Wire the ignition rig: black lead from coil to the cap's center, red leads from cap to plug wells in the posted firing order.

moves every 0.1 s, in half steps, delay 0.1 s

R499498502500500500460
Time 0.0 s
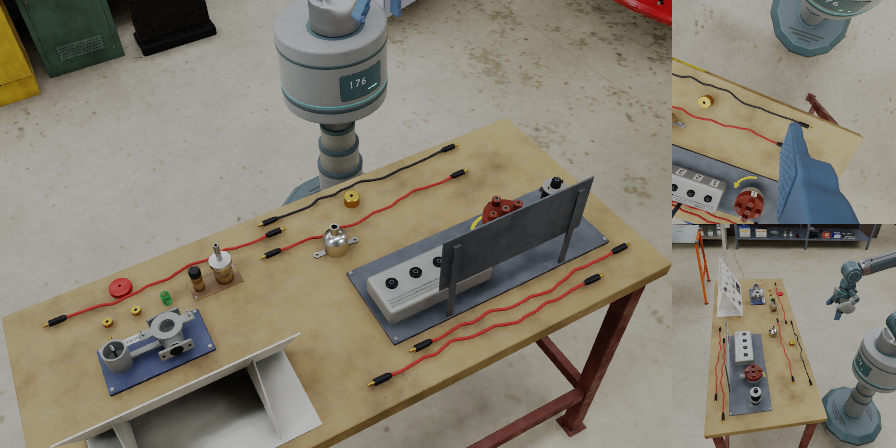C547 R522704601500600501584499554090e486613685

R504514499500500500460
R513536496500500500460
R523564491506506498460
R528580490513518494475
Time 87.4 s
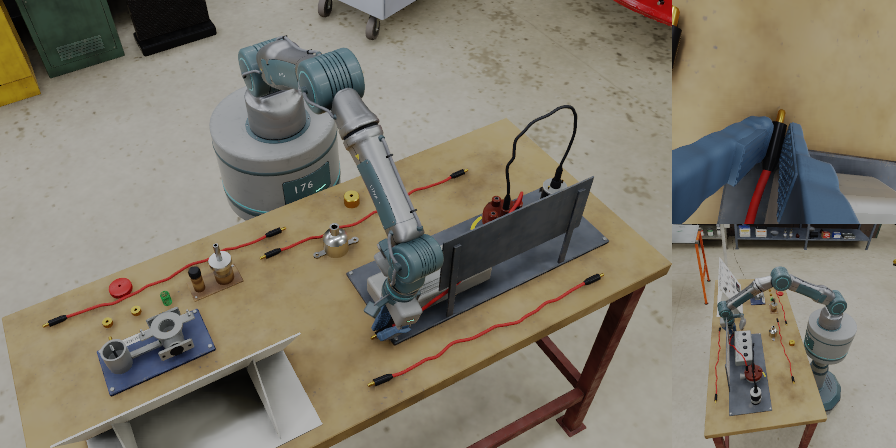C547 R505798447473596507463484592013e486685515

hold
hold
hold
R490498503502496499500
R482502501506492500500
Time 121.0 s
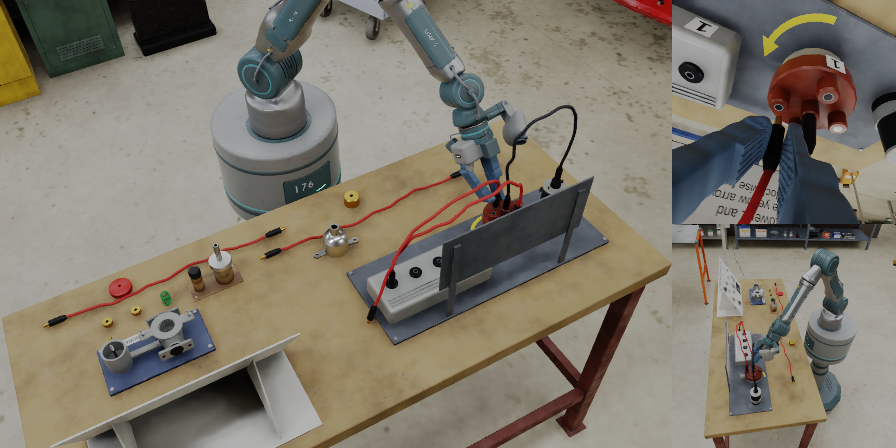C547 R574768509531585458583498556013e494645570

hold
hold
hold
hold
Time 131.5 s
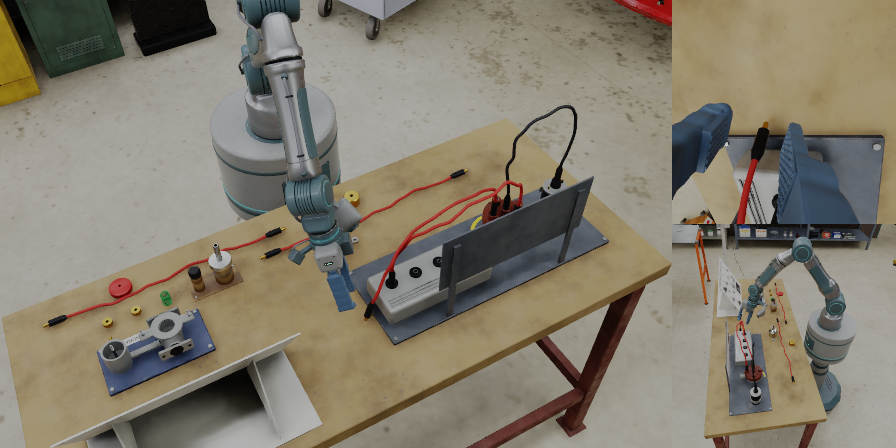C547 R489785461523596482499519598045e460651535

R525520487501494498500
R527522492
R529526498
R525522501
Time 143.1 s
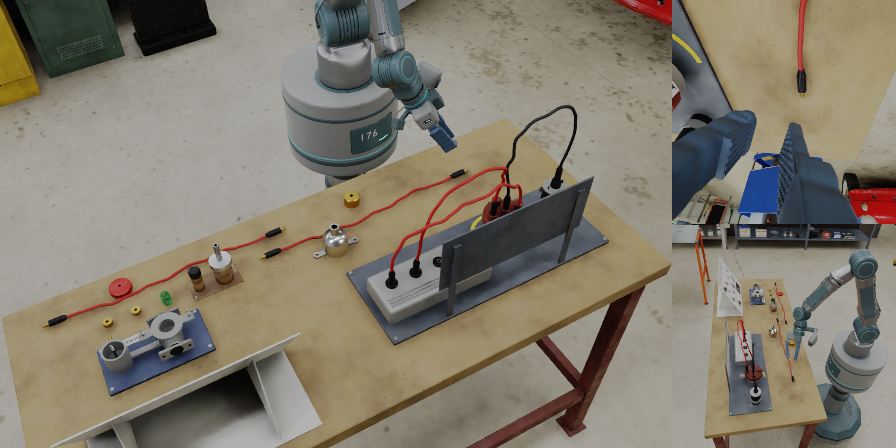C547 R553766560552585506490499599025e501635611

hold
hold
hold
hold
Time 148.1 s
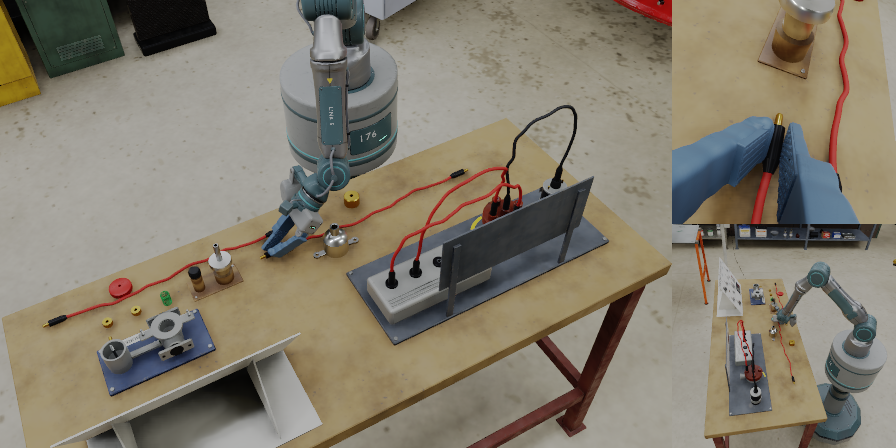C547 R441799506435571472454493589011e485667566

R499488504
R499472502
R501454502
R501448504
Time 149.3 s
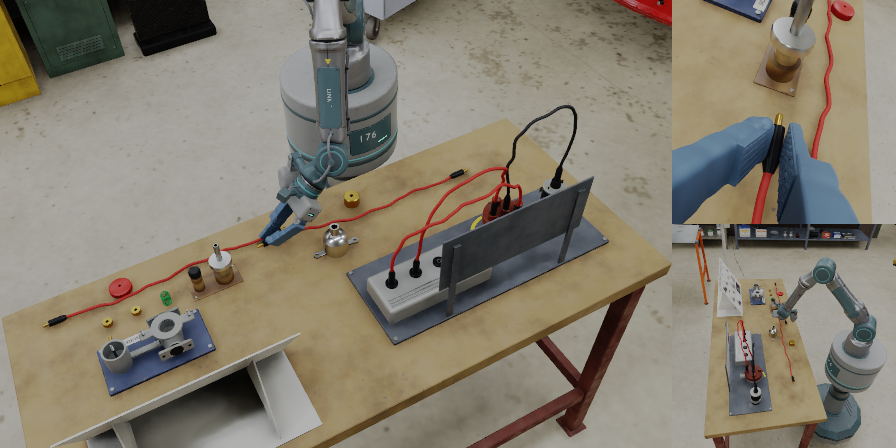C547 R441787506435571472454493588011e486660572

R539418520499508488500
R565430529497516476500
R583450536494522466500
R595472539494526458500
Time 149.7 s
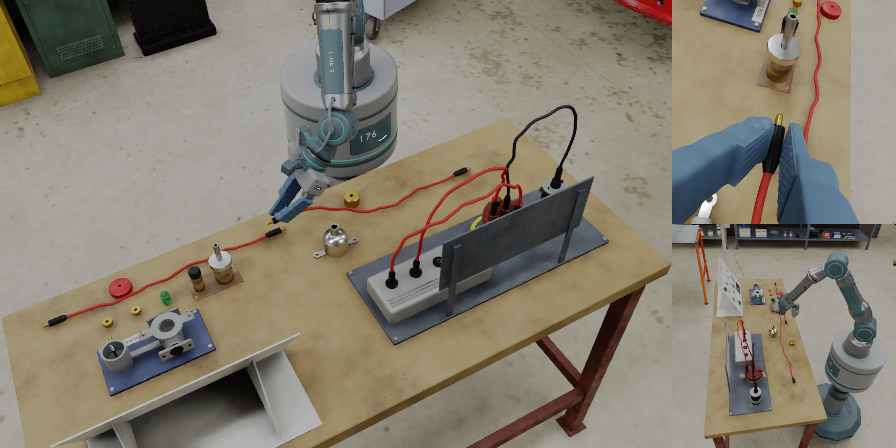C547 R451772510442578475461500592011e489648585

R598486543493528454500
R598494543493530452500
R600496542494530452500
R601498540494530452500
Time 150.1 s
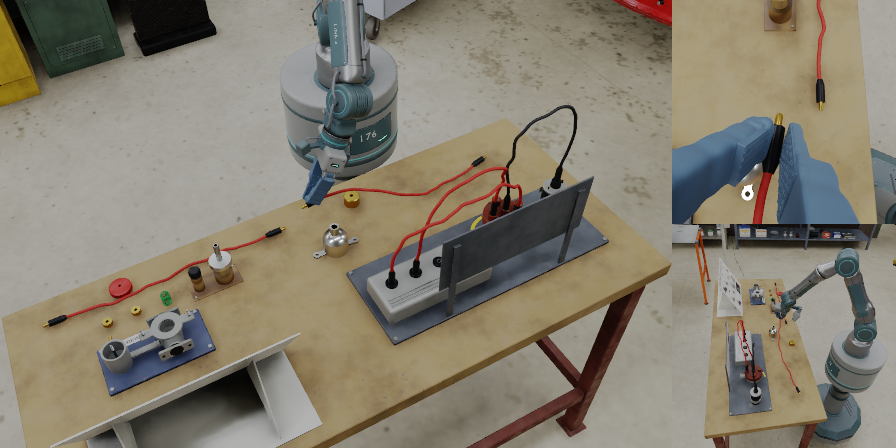C547 R471769518464591480483515597011e492641596

R602500537493530452500
R604500535493530452500
R604500530492530450500
R606500520492528450500
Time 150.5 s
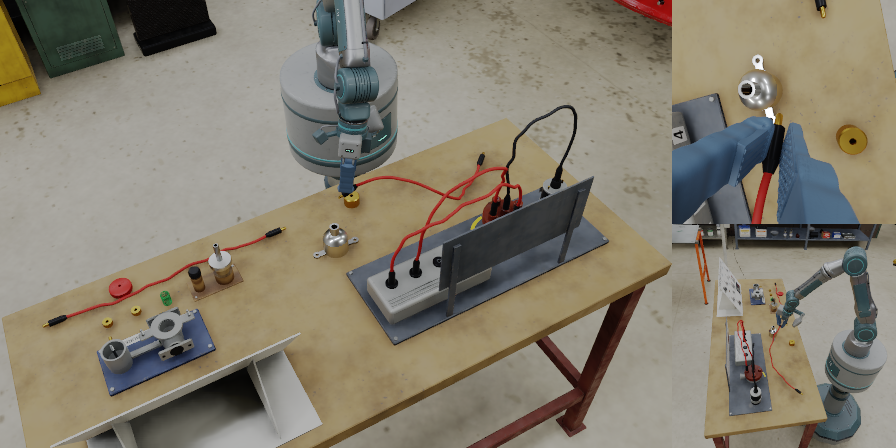C547 R492769525490597479511522597011e493637604

R606500507493528452500
R598498486495528454500
R588496466494526456500
R570496447494526456500
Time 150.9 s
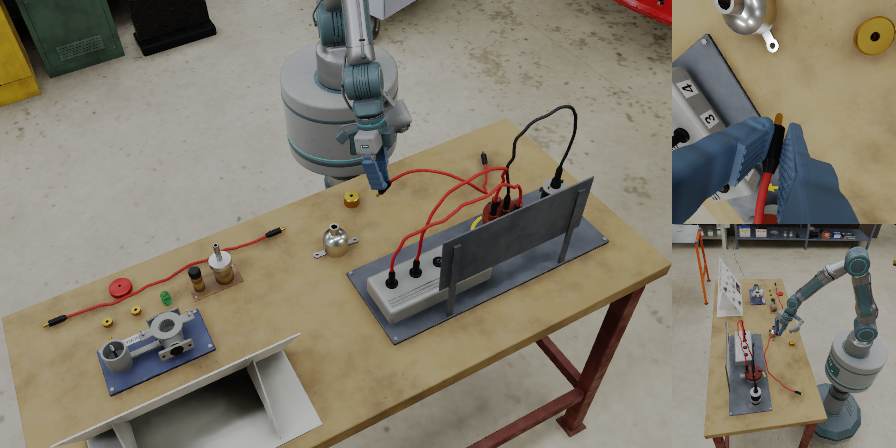C547 R513769524516595474537519591011e495636606

R555496432492526459500
R544494421492526459500
R542494415492526457500
R542496409491528455500
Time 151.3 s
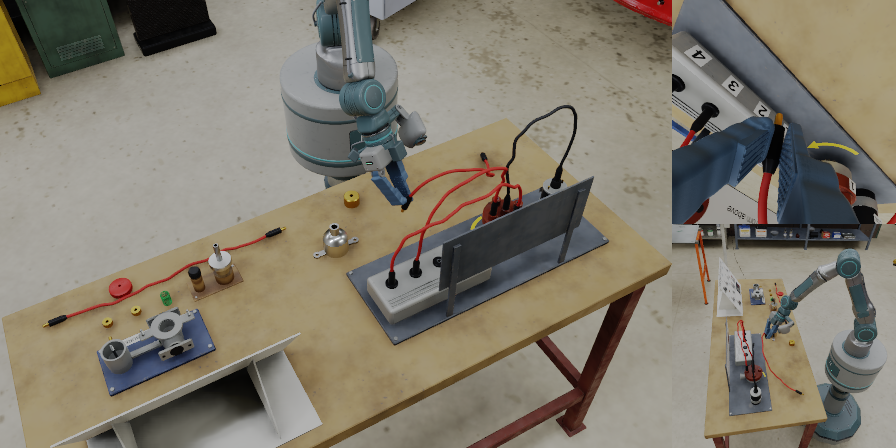C547 R524769509536586465558509581011e495641597

R543502404490528459500
R549516409491520469500
R552528421494514479500
R548532443497508488500
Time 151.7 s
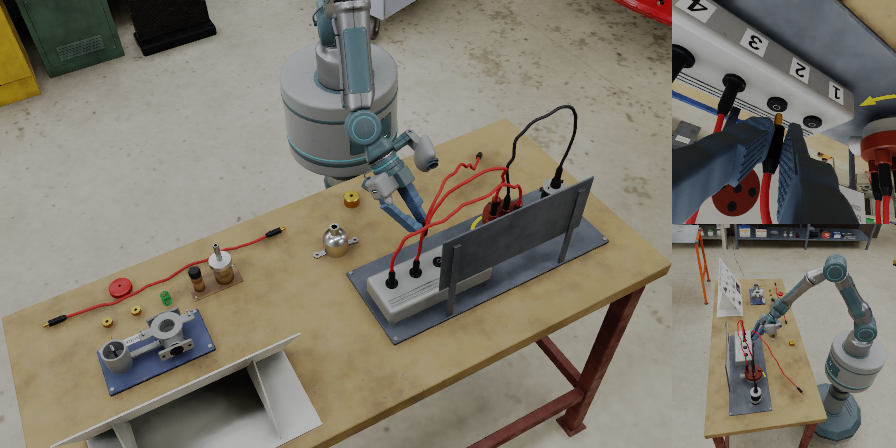C547 R533771490549573453571497570011e495649584

R536526465
R518514484
hold
R499498502499500498500
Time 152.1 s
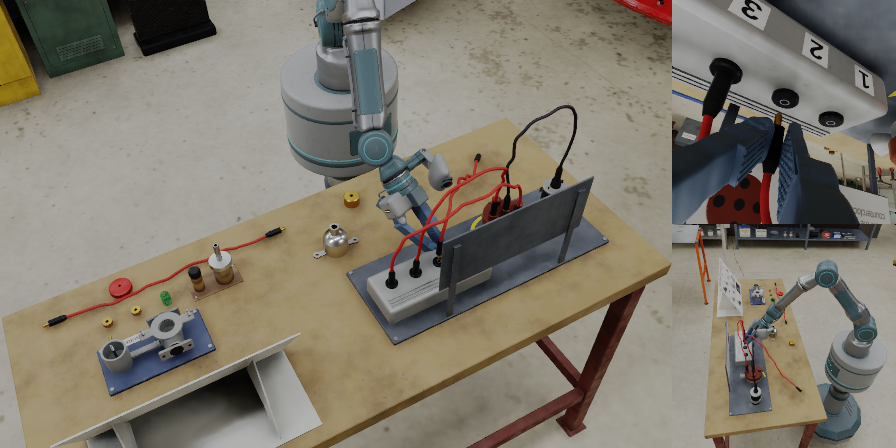C547 R539776483550571451573496569011e499656576

hold
hold
hold
hold
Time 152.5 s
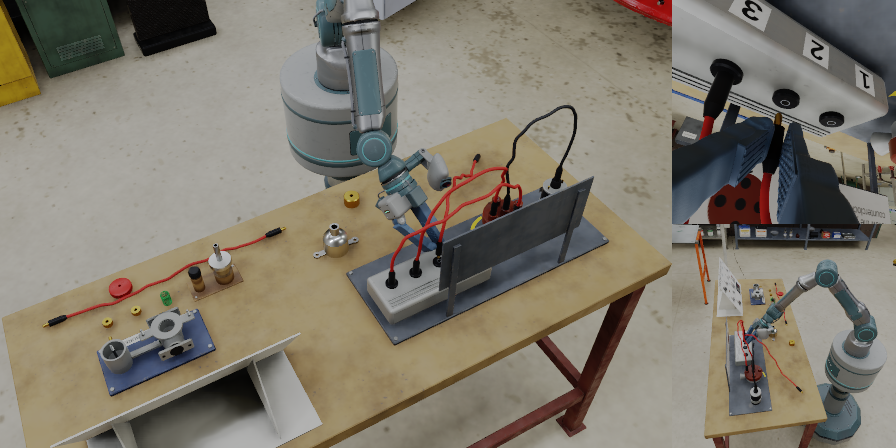C547 R539776483551571451573495569011e499656576

hold
hold
hold
R504504505502500499500
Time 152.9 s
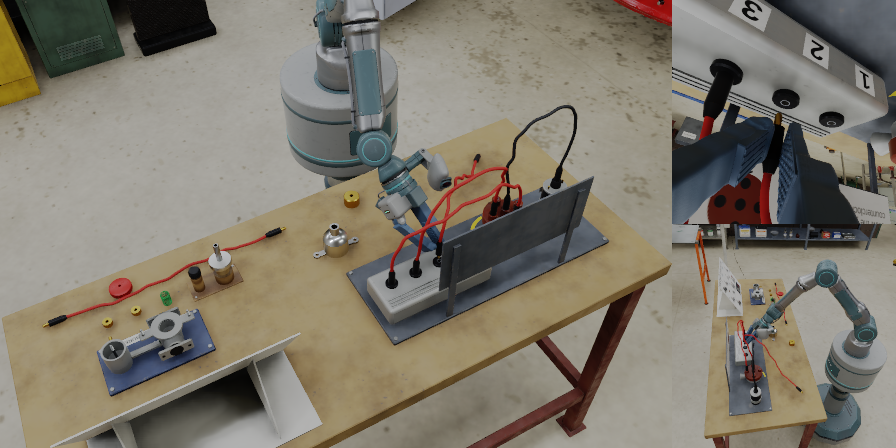C547 R539776483551571451573495569011e499656576

R506512507503500497500
R504514505
R501512504
R499512502
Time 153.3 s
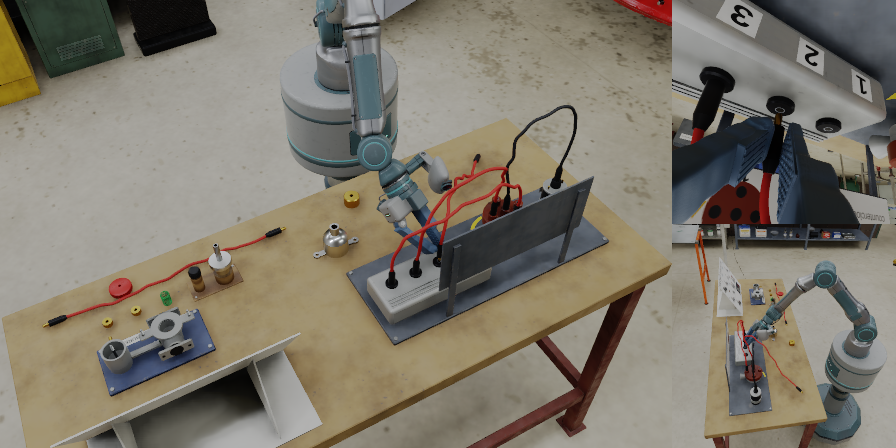C547 R540779483552571452572493569011e499658574

R501512502
R501506502
hold
hold
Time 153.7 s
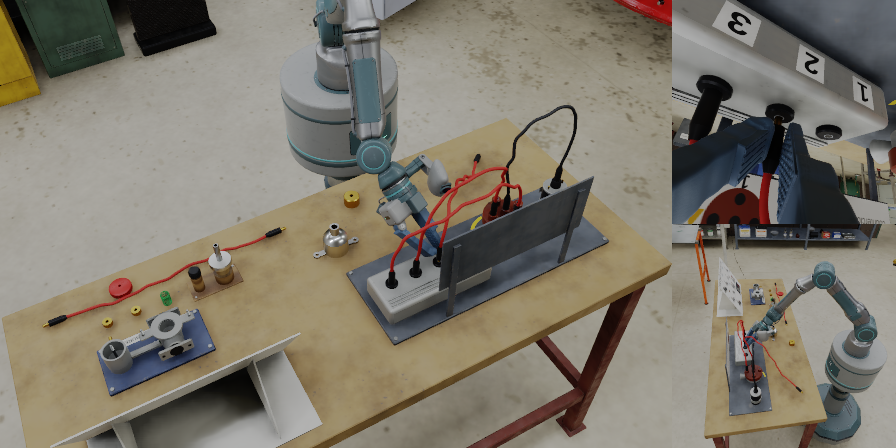C547 R540781483552571452572493569011e499659573

hold
R501514502
R501524502
R501530502
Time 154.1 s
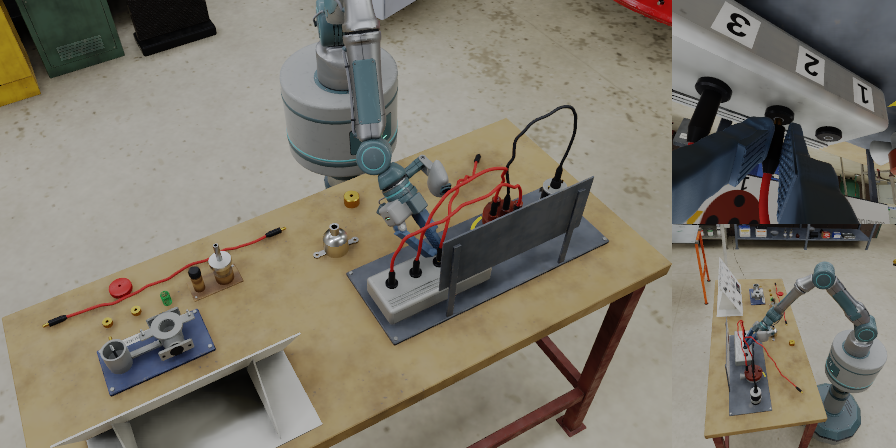C547 R540782483552571452572494569011e499660573

R501534504
R501534504
R501532502
R501522504
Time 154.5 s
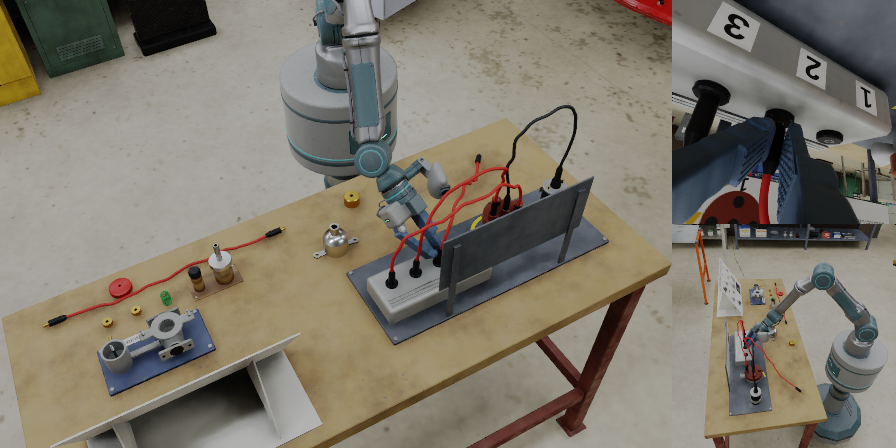C547 R540782483553569450572494569010e499661571

R499512504
R499510504
hold
hold
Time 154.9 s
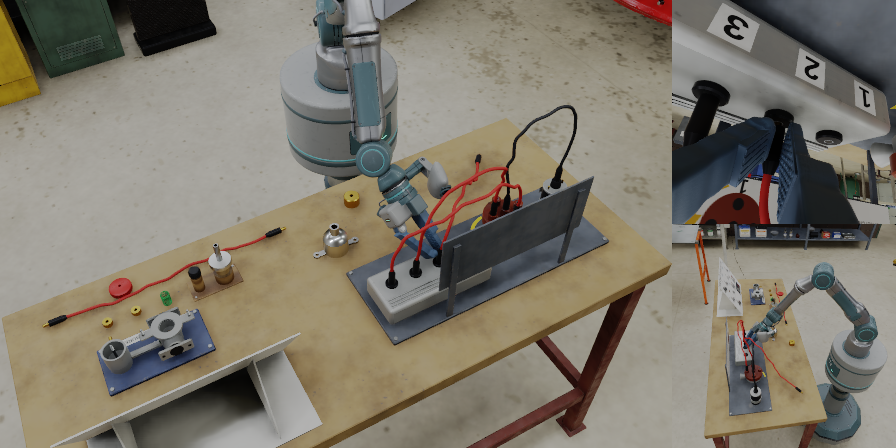C547 R540782483552570451572494569010e499661572

R501502502502500501511
R504496499
R506492498
R505490496
hold
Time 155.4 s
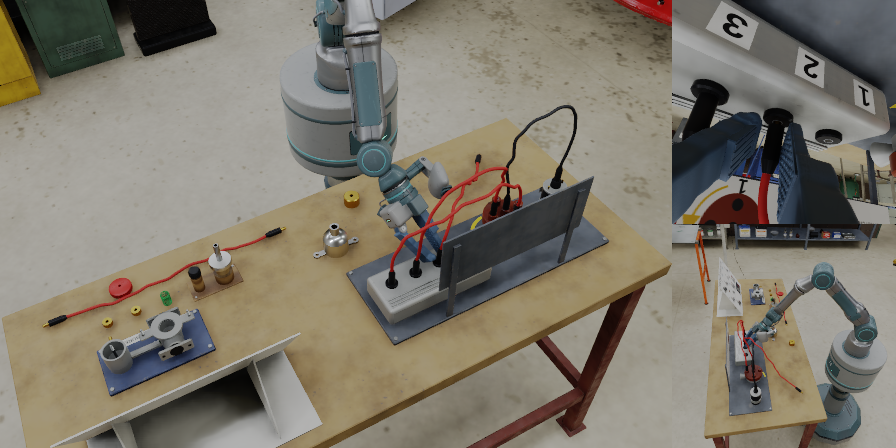C547 R541782483552571452572493569021e499660572

hold
R501494502
hold
hold
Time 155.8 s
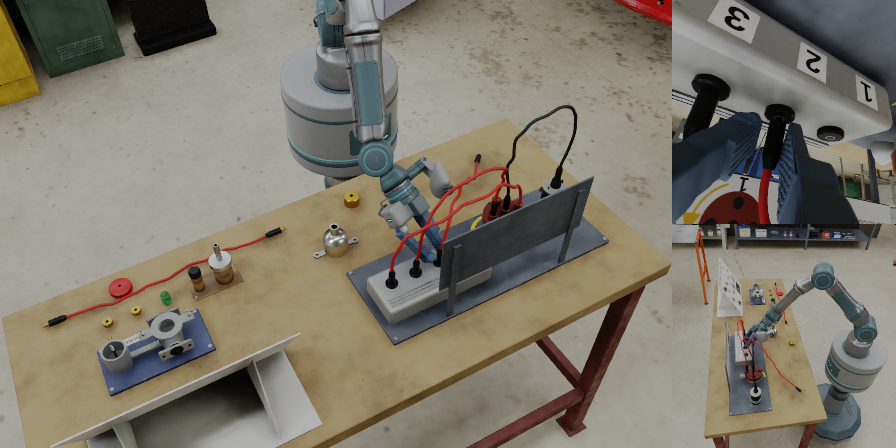C547 R541781482552571452572493569021e499660572

R501498502500500500479
hold
hold
hold
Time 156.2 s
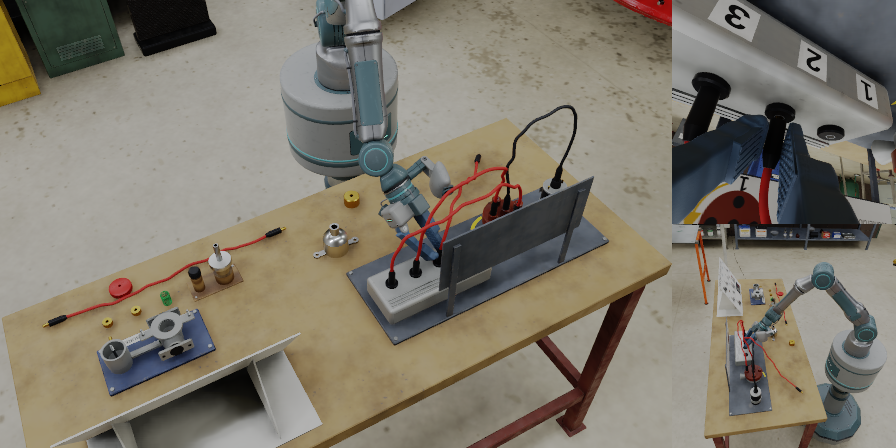C547 R541781482552571452572493569014e499660572

hold
hold
hold
R499506502
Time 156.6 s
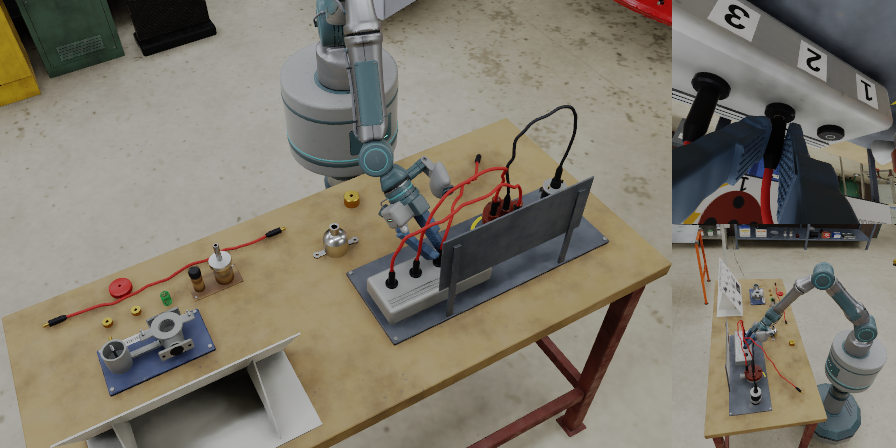C547 R541781482552571452572493569013e499660572

R499514502
R501524502
R501534502
R502536501
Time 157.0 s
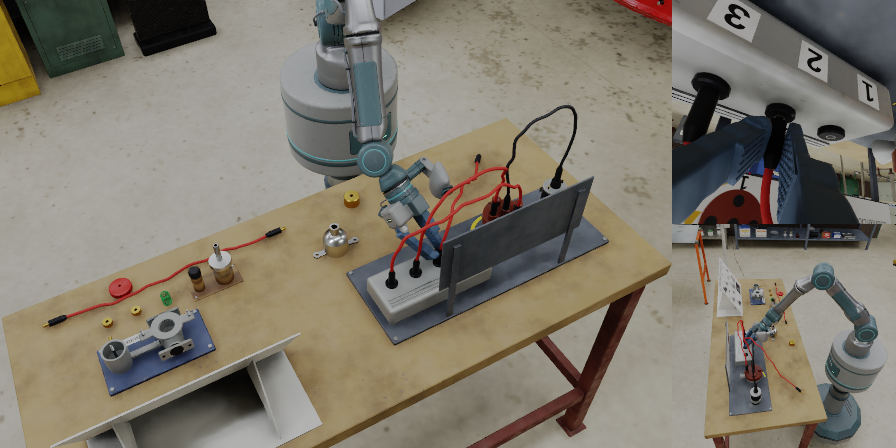C547 R541781482553569451572494569013e499661572

R502532501
R502516501
R501504502
R501502502
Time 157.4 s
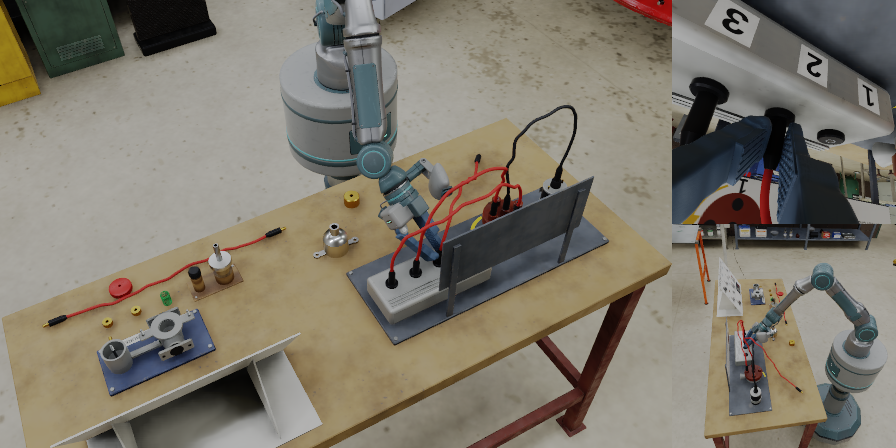C547 R541782482553570451572494569013e499662571

hold
hold
R501498502
R501494502
R501492502
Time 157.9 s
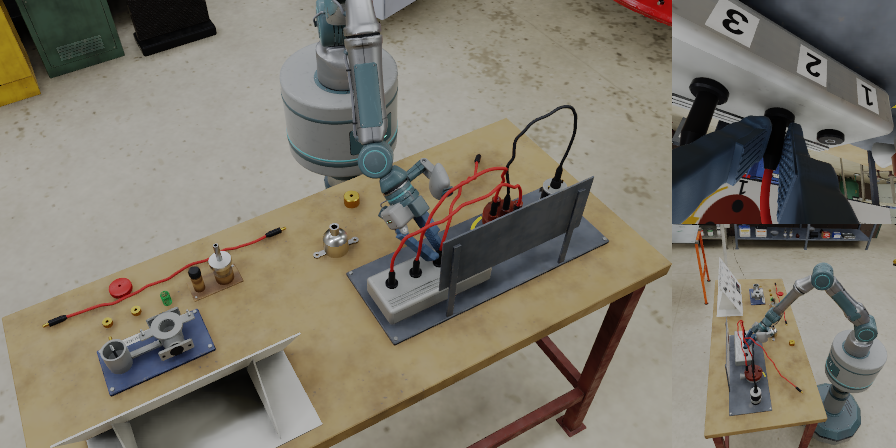C547 R541782482552571452572493569013e499661572

hold
hold
R503494503498502501512
hold
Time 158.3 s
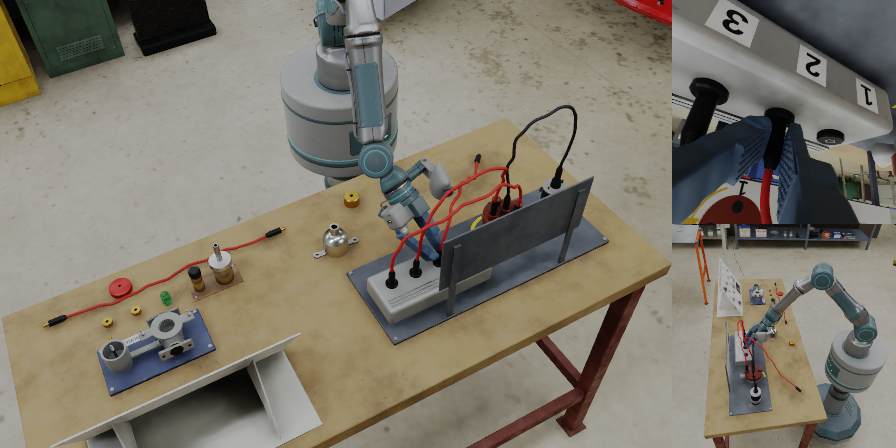C547 R541782482552571453572493569013e499661572

R503496503500500500500
hold
hold
hold
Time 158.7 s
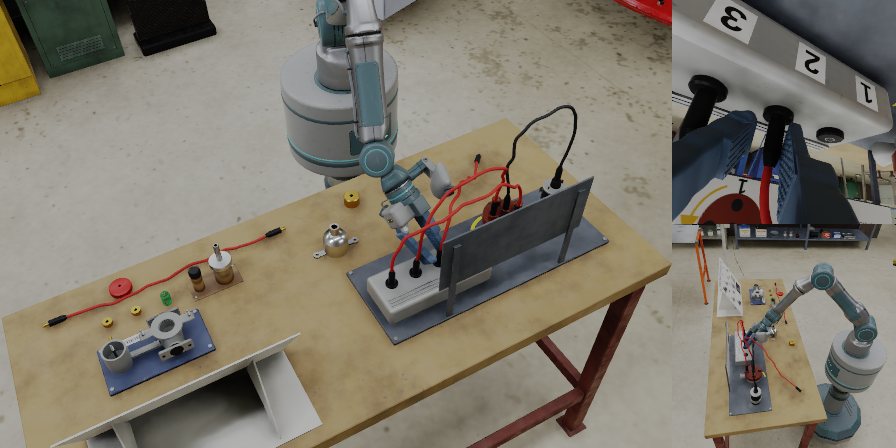C547 R541782482552571452572493569025e500660572

hold
hold
R485484519
R469468536
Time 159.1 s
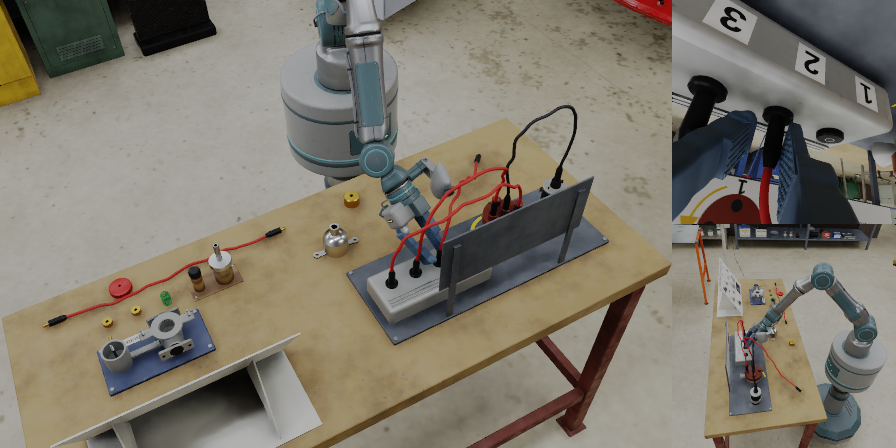C547 R541782482552571452572493569025e500660572

R461454561507506496500
R466452578516512489500
R484456588526516482500
R499462592537520477500
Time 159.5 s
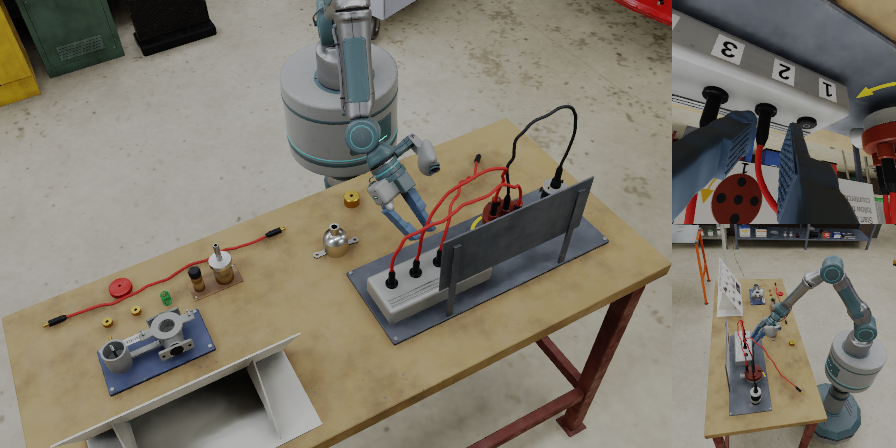C547 R534773495553571454576485563025e495651581

R513468594543520475500
R517472595545520475500
R521478596548518478500
R527482594551516481500
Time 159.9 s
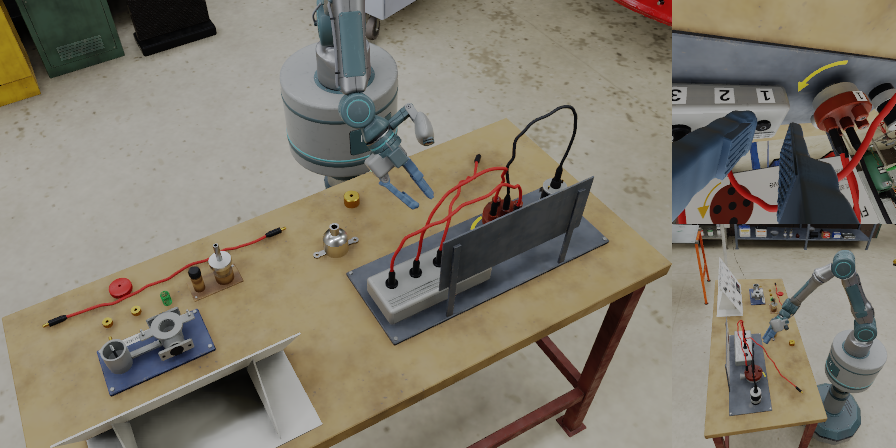C547 R536767514560573466579455543025e494643592

R535488594552514485500
R539496593554512491500
R542504590555510495500
R546510587554508501500
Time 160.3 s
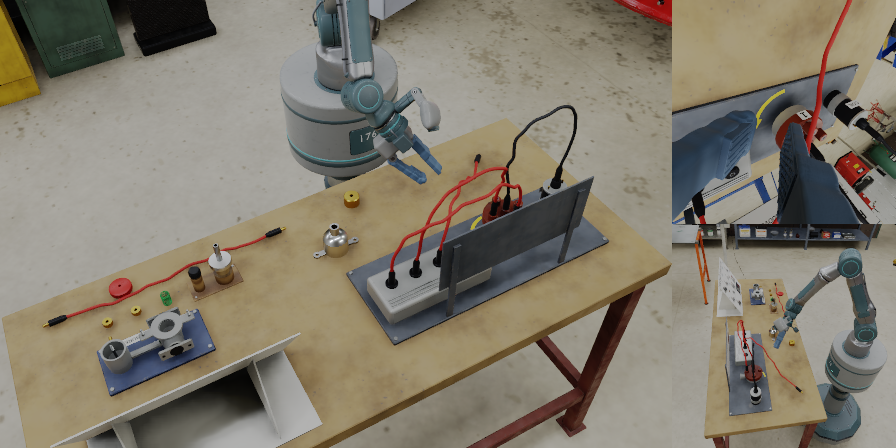C547 R543765533564576487577437514025e495640599

R549516584554506505500
R550520581553504510500
R552524579552504516500
R553526574550502521500
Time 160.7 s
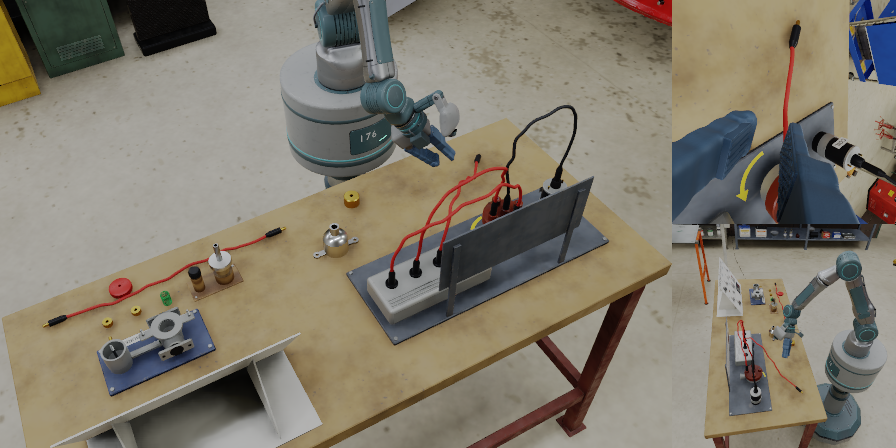C547 R554769549561578513579441486025e500641598

R552530572548502528500
R551530569543502533500
R553532568538500537500
R553536570532498539500
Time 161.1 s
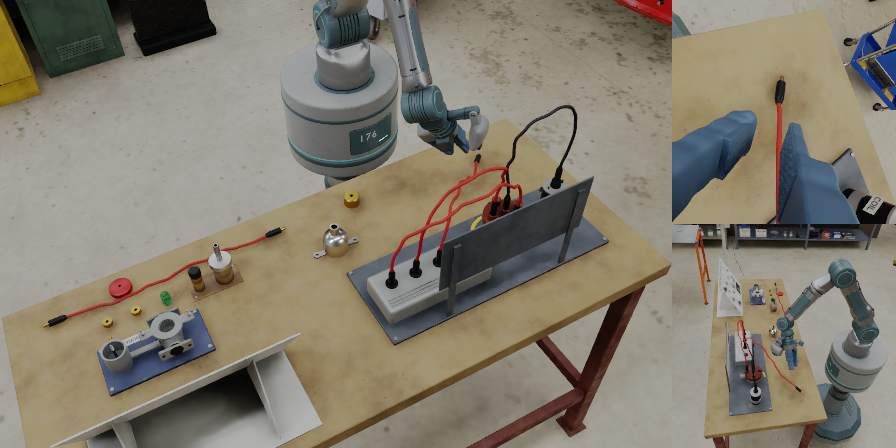C547 R565775564544581539589467469025e511646593

R553544570525492535500
R552548564516490527500
R537548543508492514500
R519540522503496503500
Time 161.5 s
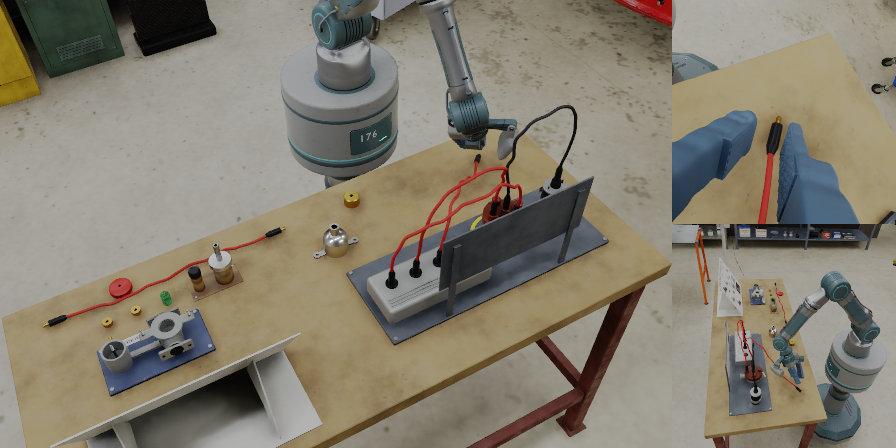C547 R576785577522581554596493471025e527654589

R502524508
hold
hold
hold
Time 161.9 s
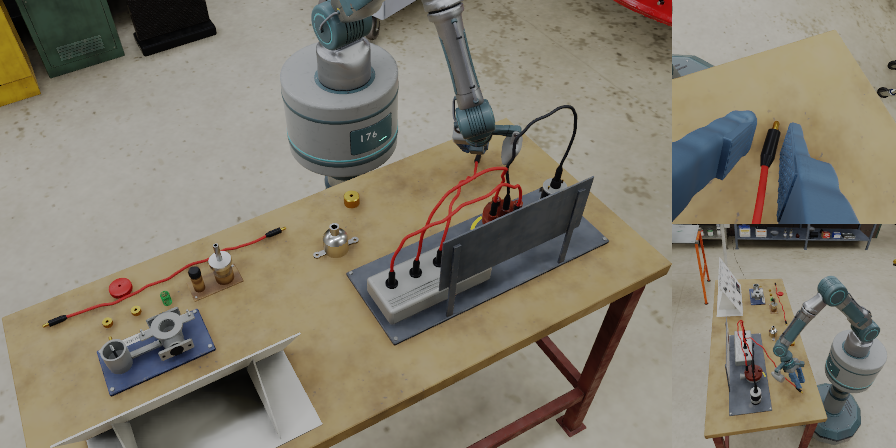C547 R577790579521581555596494472025e532658587

hold
hold
R500498500
hold
R498498501
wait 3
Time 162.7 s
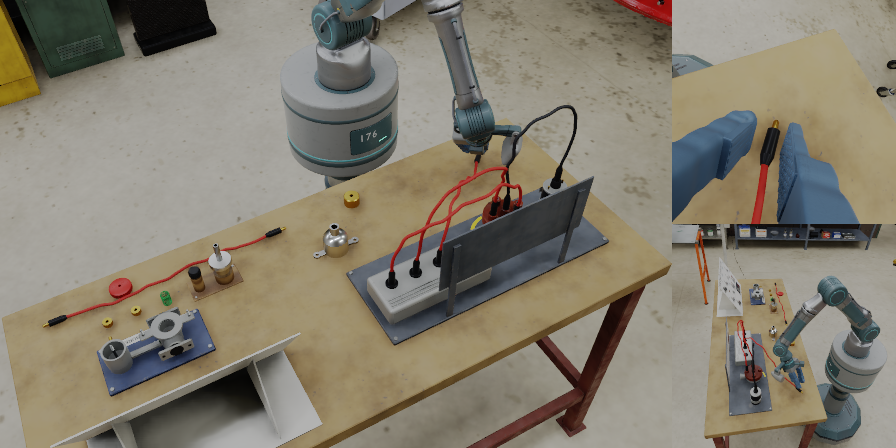C547 R577790578522581555596493472025e532658587

R502514499498502501500
R506532500496504501500
R507538502
R503532503498502501500
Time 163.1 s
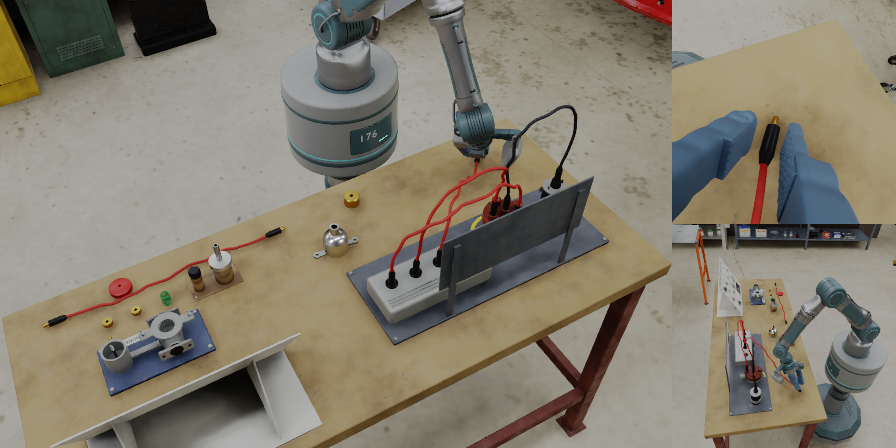C547 R578794578522582553595494471025e533660586

R501520502
R499512502
hold
hold
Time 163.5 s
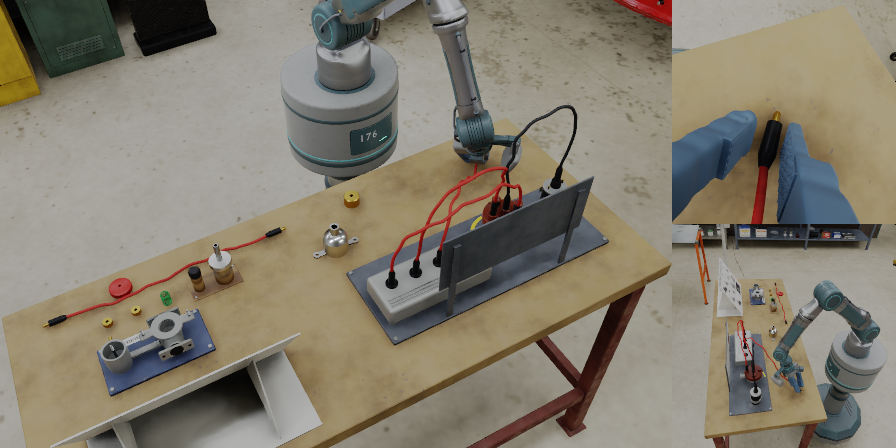C547 R579798579522582553595494470025e535663584

hold
R500498500500500500475
hold
hold
hold
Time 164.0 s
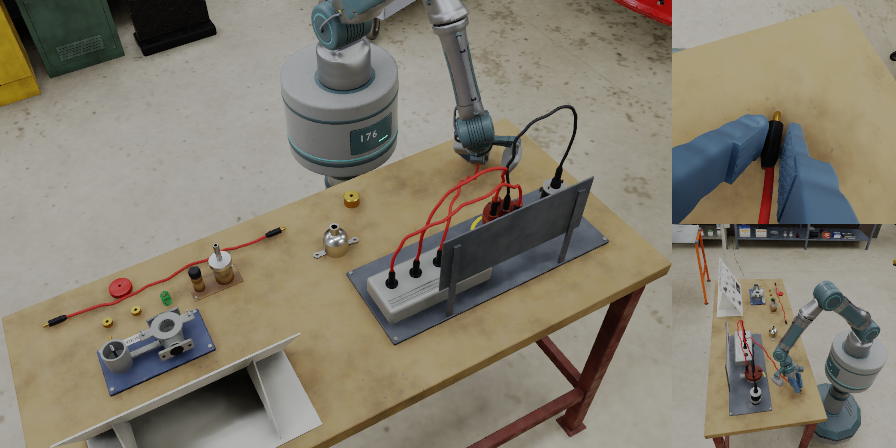C547 R579799578522582553595494470013e535663584

hold
hold
R499492502
R499472502
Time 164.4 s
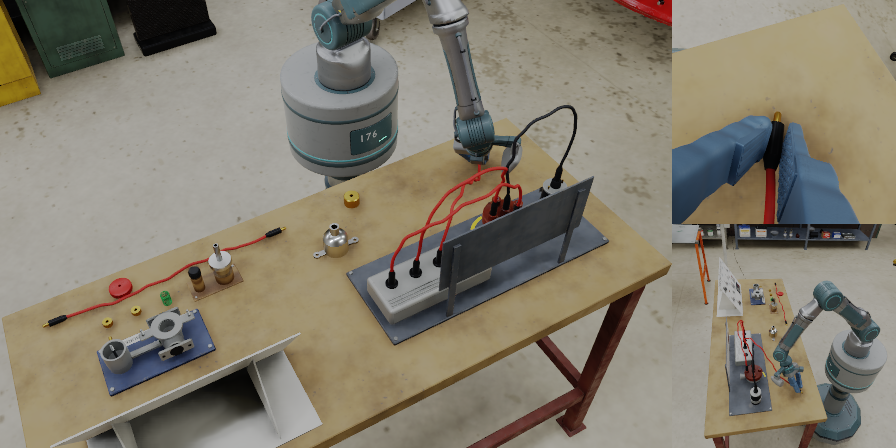C547 R579799578522582553595494470013e535663584

R498450499498500501500
R498432484487496504500
R499424467476492509500
R499434459465488516500
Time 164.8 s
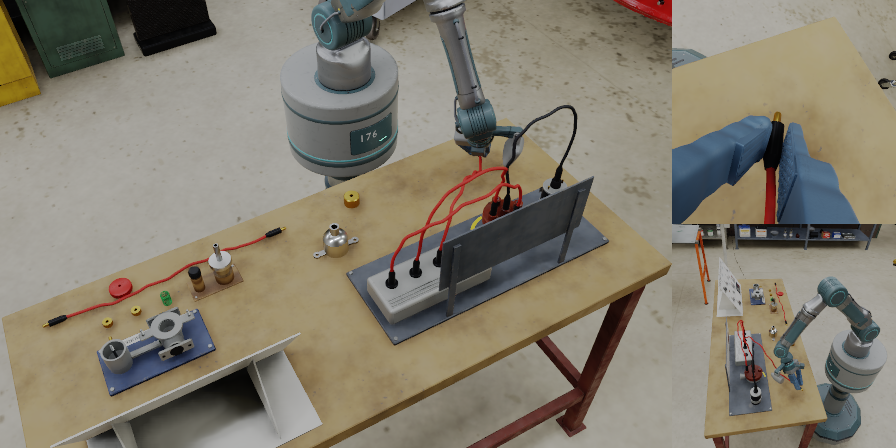C547 R579790577521584550595494471013e532657589

R497450455459486522500
R498458451454488521500
R499458446452490520500
R499456444451494518500
